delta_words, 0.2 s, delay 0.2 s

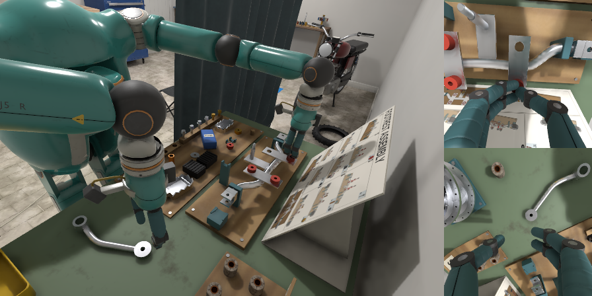R -92 377 273, 0 100 1, -51 -1 86, 43, tips 0 -31 146, 12 29 146, -12 29 147. L 248 399 577, 0 100 -1, 55 0 84, 0, tips 0 5 143, 12 -7 145, -12 -7 145. Base. Camera 1346, 5 57 82, 100 -9 0

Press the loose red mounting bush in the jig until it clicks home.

R right 0 open 1t500500500i500500500m500500500 L down 13 open 4t500507503i500496502m500497502
